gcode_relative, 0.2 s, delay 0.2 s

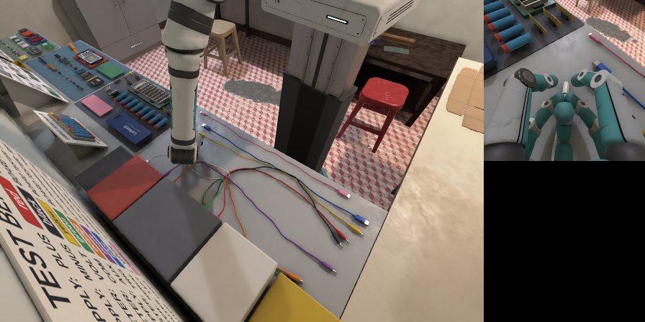R 469 -184 38, -40 -69 -60, -26 72 -65, 24, tips 0 -29 146, 28 -9 147, 3 10 147, 12 -17 93, -10 1 147. Base. Camera 717 393 669, -40 -44 -80, -72 70 -3

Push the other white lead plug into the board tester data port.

G91 G1 X-5.0 Y13.3 Z0.0 A0.3 B-0.1 C-8.0 S23.3
